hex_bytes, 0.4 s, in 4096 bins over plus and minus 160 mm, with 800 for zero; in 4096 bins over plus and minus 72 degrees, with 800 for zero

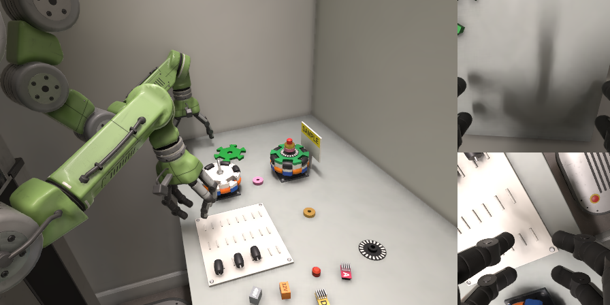R -120 441 509, 16 99 2, -96 15 24, 33, tips 18 -24 146, 18 24 147, -18 24 146, -18 -25 146. L -182 472 917, 0 100 0, -96 0 -28, 122, tips 18 69 147, 18 -69 147, -18 -68 147, -18 69 147. Base. Camera 513, -5 51 86, 99 10 0

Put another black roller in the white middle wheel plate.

BC55CF8E47086F5644BC48008008008008008008008008008008008008028087FC80080080008C800800800800800800800800800800800800800800800
